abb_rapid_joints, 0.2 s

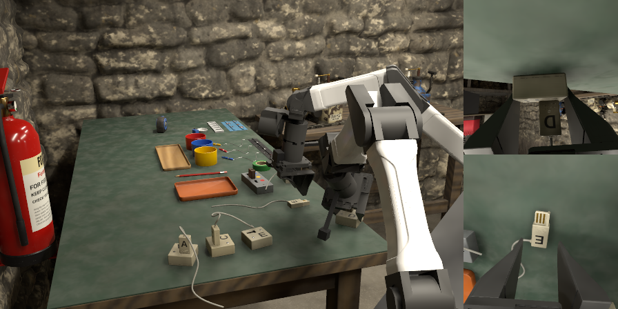R joints 21 51 54 67 92 -37, 516 -159 875, 14 2 -99, -84 54 -11, 44. L joints 49 39 95 3 64 -24, 365 -141 838, 6 -75 -66, 99 10 -2, 54. Camera -67 871 1357, 59 -74 -31, -79 -62 -3
T_ROB_R: MoveAbsJ [21.0,51.1,53.9,67.0,91.8,-36.8], vmax, fine, tool0;
T_ROB_R: g_MoveTo 44.0;
T_ROB_L: MoveAbsJ [48.9,38.8,95.4,3.0,63.6,-24.0], vmax, fine, tool0;
T_ROB_L: g_MoveTo 54.4;

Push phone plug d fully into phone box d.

T_ROB_R: g_MoveTo 44.1;
T_ROB_L: MoveAbsJ [48.9,38.2,96.0,3.1,63.8,-22.8], vmax, fine, tool0;
T_ROB_L: g_MoveTo 44.4;
